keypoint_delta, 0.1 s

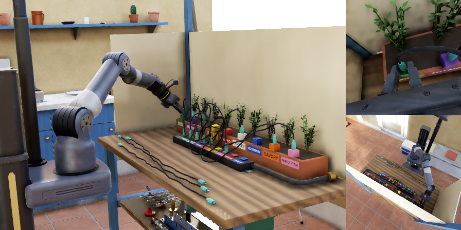R 32 387 2155, 63 71 33, 49 -3 -87, 20. Base. Camera 505, -1 19 98, 100 4 0

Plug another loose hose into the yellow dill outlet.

R489483495499501498499500498 B500500500
